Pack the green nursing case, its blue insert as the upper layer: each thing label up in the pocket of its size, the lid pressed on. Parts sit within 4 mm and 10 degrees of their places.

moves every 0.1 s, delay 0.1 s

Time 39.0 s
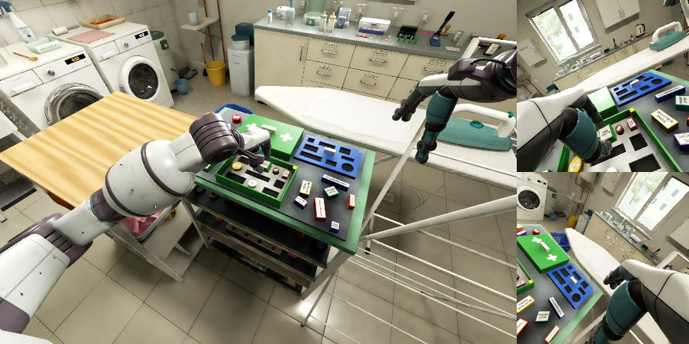C550 R592575343500600500516500599119t521486652i530630654m506630655e663573247 L511621361520598508460516410012t521465653i523420655m509445580e387615296

L522514481e514514494
L513511490500500499500
L506507496500500499500
L501504498
hold
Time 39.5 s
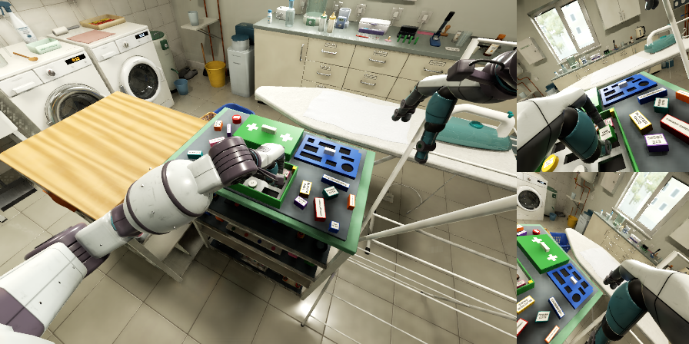C550 R592576344500600500516500599119t521486652i530630654m506630655e663573247 L520627354523597508462517409012t521465653i523420655m509445580e395623293

hold
L500504500501500500500t502490498i501510498m500499499
L500509500t502491498i501509498
L500509499501499500500t502492498i501508498
L500507500t501493498i501507498
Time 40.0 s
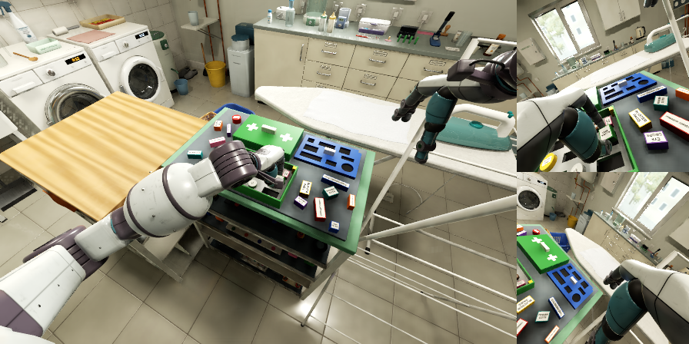C550 R592576343500600500516500599119t521486652i530630654m506630655e663573247 L520629354523597509462517409012t522465653i523419655m509444579e394624292

L499504501t501494499m500500501
L498502501i501506499
L500500500502500504500m500501502
L503500498504500508500
L504500498505500510500t500494499
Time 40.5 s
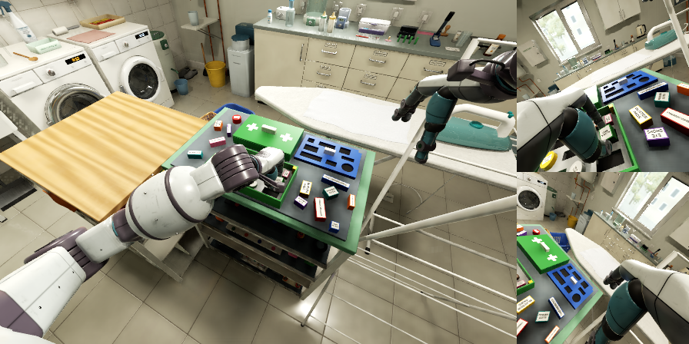C550 R592575343500600500516500599119t521486652i530630654m506630655e663573247 L520631354519597512462519409013t522465653i523419655m509445580e395625291

L504500497505500509500m500500501
L503499498503500506500
L501500498m500500501
L501501500497500502500m500500501
L502501502494500503500m500500501
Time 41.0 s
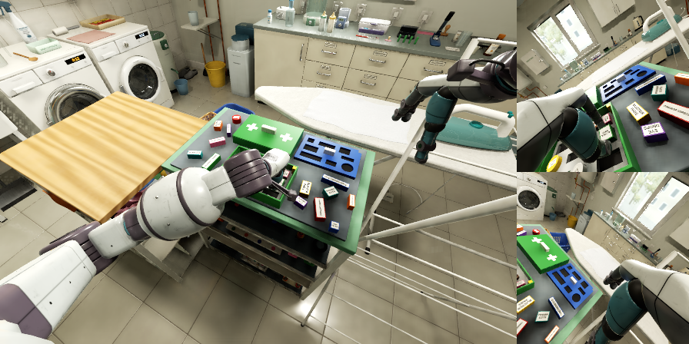C550 R592576344500600500516500599119t521486652i530630654m506630655e663573247 L520631353508598517460519410012t522465653i523419655m509445581e400625295

Lt501495499
hold
hold
L499500500
Lt501496499i500505499
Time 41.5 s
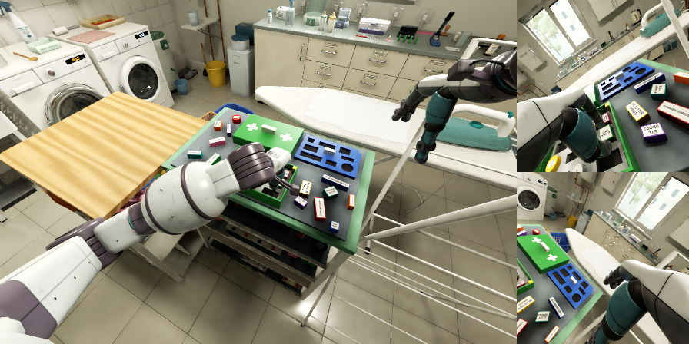C550 R592576344500600500516500599119t521486652i530630654m506630655e663573247 L521631353506599512459514410013t522465653i523419655m509445582e402624297

Lt500499500i500502500
L500501500t499500500i500499500
Lt500501500
Li500499500
L500500500t500502500i500499500
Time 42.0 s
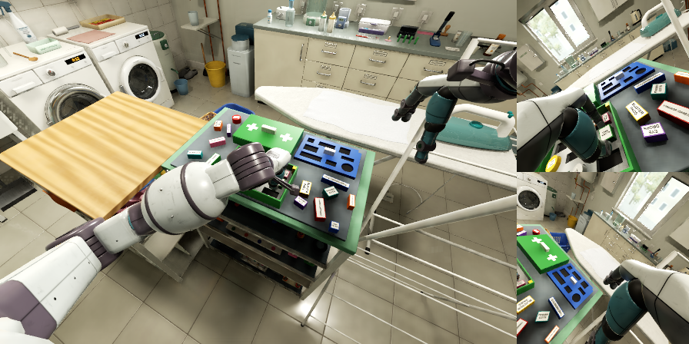C550 R592576344500600500516500599119t521486652i530630654m506630655e663573247 L521631353506599512459514410014t522466653i523417655m509445582e402624297

L500499500t500504500i500497500
L500497500t500508500i499494499m500500503e498497504
L500495499t500509500i499492499m500501506
L501491499499501500500m500500507
L502486498499503500500m500500506
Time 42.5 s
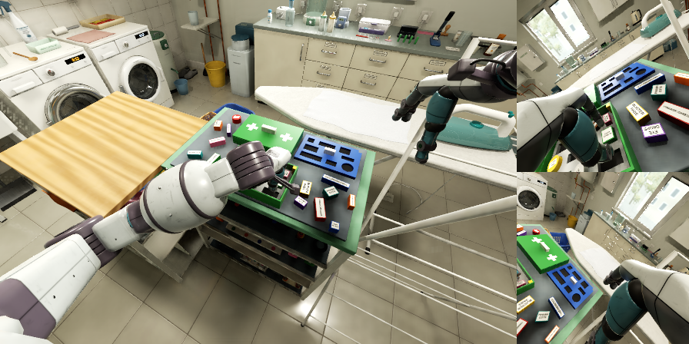C550 R592575343500600500516500599119t521486652i530630654m506630655e663573247 L521630353506599512459513410026t521474653i522410655m509446587e402623298

L507483495500507501500m500500504
L512484491500513502500m500500503
L520489485499522503500
L526496480498529504500
L532499476497534505500
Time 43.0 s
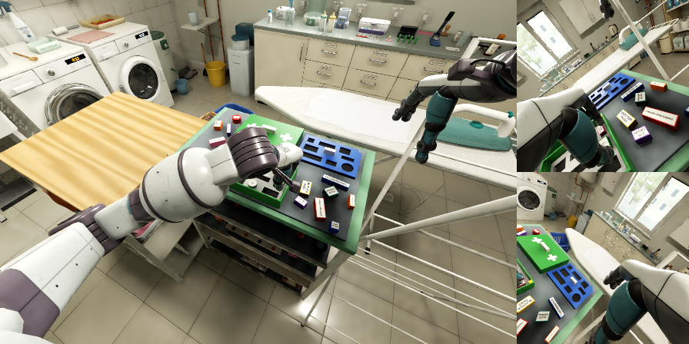C550 R592575343500600500516500599119t521486652i530630654m506630655e663573247 L529622346504599509432510427029t521476653i522408654m509446593e404617306

L535500474496538505500
L536500473496539503500
L534501474496538502500
L529504477496533502500
L524507482496526501500
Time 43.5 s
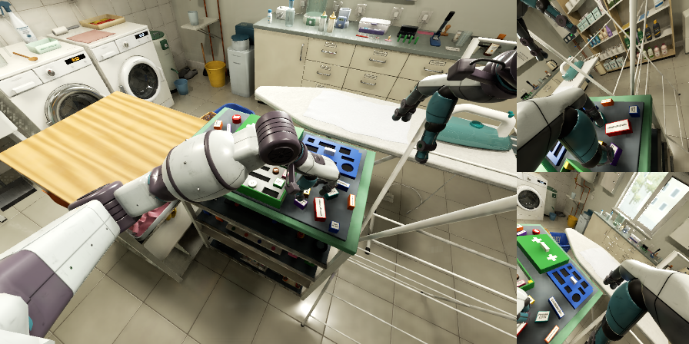C550 R592575343500600500516500599119t521486652i530630654m506630655e663573247 L545623333500600504402501482029t521476653i522408654m509445593e413611316

L517509488496517500500
L510509493497510500500
L504505497499505500500
hold
hold
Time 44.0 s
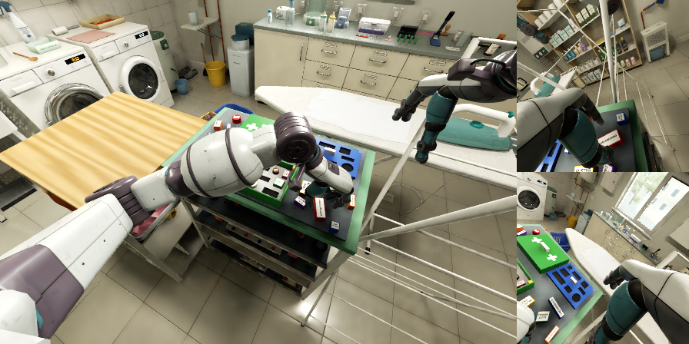C550 R592575343500600500516500599119t521486652i530630654m506630655e663573247 L551626328499600500400499506029t521476653i522408654m509445593e421610319

hold
L500510500t500496500i500503500
L500519500t500494500i500504500
L499519500i500504500
L499513500t500495500i500504500
L500508500t500496500i501504500
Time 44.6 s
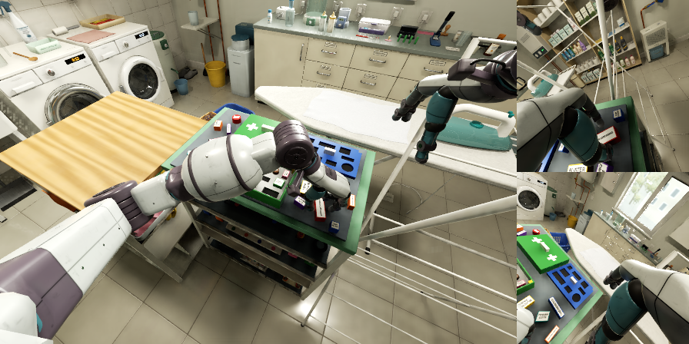C550 R592575343500600500516500599119t521486652i530630654m506630655e663573247 L551632328499600500400499505022t522471653i522411654m509445593e420612317

L500504500t500496500i501504500
Lt499495500i500504501
Lt500495500i500504501
Lt500495500i500505500
L500499500t500495500i501507500
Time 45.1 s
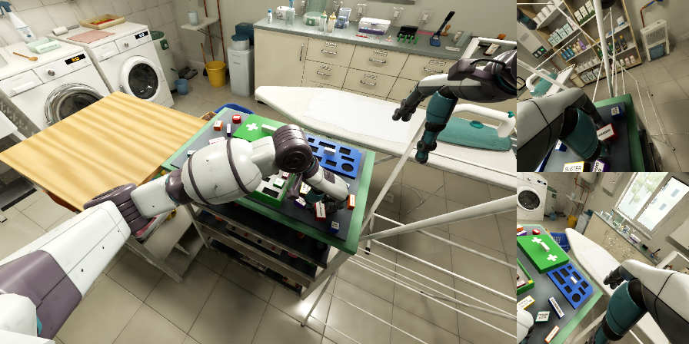C550 R592575343500600500516500599119t521486652i530630654m506630655e663573247 L551634328499600500400499505013t521465654i523417655m509445593e419613316

L500492500t500497499i501506499
L498483501t500493498i501509498m500500497
L492474505499496500500t501489496i502512496m500501496e494487508
L483471509498490501500t501488497m500501496
L471475515496484501500m500500496
